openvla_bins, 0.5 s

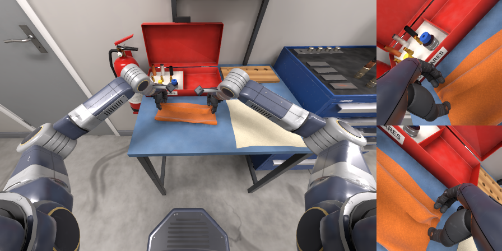R 111 -85 651, 0 62 79, -11 -78 61, 37, tips 15 21 124, 24 73 125, 6 73 126, -10 40 66, -22 39 59. L -126 -104 664, 0 62 79, -21 77 -60, 36, tips 15 -21 124, 24 -73 125, 6 -73 125, -10 -40 66, -21 -39 60. Base. Head 0 52. Camera 1340, 0 -61 -79

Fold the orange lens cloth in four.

132 112 115 128 128 128 98 128 128 128 128 128 128 128 128 128 128 128 128 128 128 128 124 112 116 128 128 128 96 128 128 128 128 128 128 128 128 128 128 128 128 128 128 128 128 128 128 128 128
